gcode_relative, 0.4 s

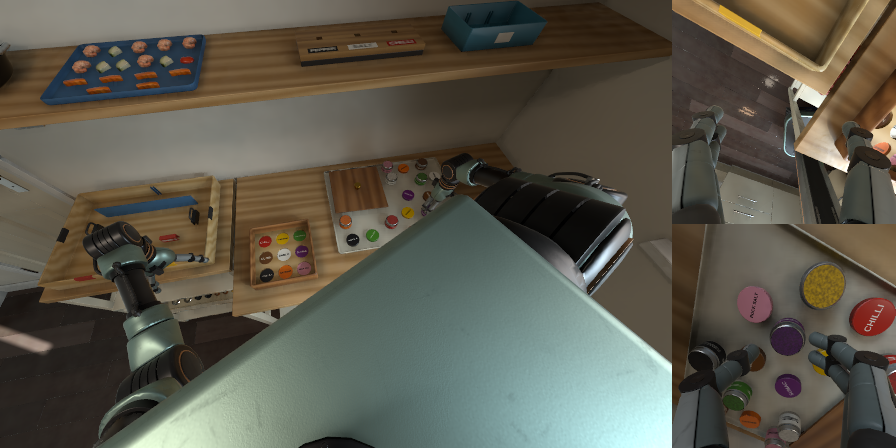R 285 -647 936, 1 -12 -99, -7 99 -12, 54, tips 0 -36 145, 12 35 146, -12 35 146. L 544 237 1009, 0 0 -100, 0 -100 0, 126, tips 0 75 145, 12 -74 147, -12 -74 147. Base. Camera 106 -40 1688, 39 -28 -88, -58 -82 0

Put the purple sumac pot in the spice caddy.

T1 G91 G1 X2.9 Y-1.3 Z-35.2 A-0.4 B0.4 C0.0 S61.7
